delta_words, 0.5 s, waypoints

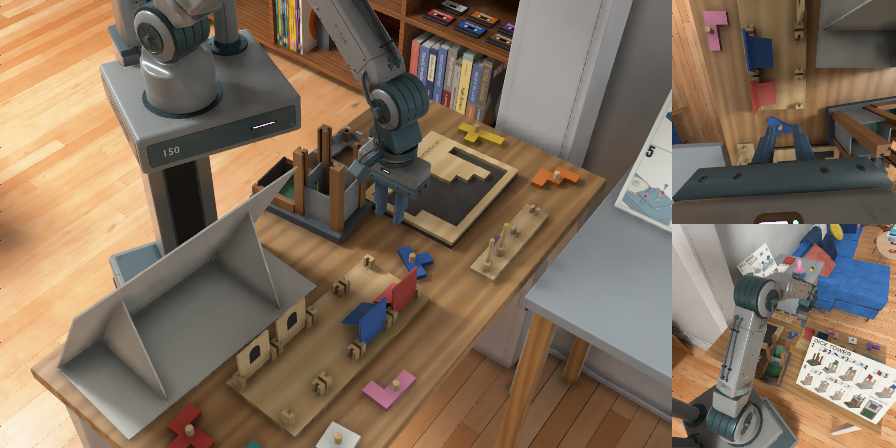R 99 901 934, 0 100 0, -80 0 61, 24. Base. Camera 1079, 1 71 71, 100 -1 0

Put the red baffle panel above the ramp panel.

R right 28 down 64 near 64 cw 2 B500500500
